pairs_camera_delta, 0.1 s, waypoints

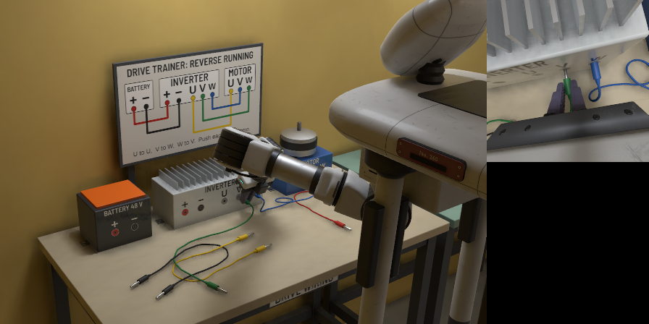R 8 113 1982, -30 64 71, 81 -22 54, 12. Base. Camera 942, 1 -92 -39

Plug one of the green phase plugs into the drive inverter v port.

position x=-5 y=-2 z=+5 rotation rx=+0.2 ry=+0.0 rz=+0.1 grip=-12 | base forward=+0 left=+0 turn_left=+0.0
